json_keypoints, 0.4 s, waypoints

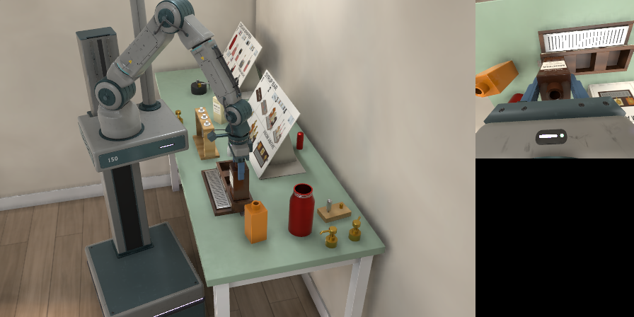R 429 300 149, 0 0 -100, -98 22 0, 56. Base. Camera 1642 -283 1077, -76 36 -55, 44 90 -1
{"arm": {"points": [429.4, 299.6, 269.0, 466.2, 291.5, 148.9, 392.1, 308.1, 149.1]}, "base": [0.0, 0.0, 0.000]}

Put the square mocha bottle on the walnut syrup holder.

{"arm": {"points": [428.8, 299.6, 247.9, 460.8, 293.0, 127.8, 396.6, 306.8, 128.0]}}
